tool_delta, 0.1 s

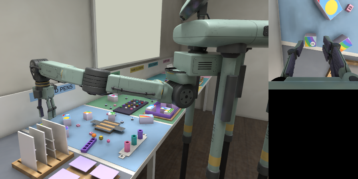R -441 368 863, 1 100 0, 95 -1 -30, 54. Base. Camera 460, 0 26 97, 100 -1 0

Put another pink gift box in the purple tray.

R496495505501500502500 B500500500
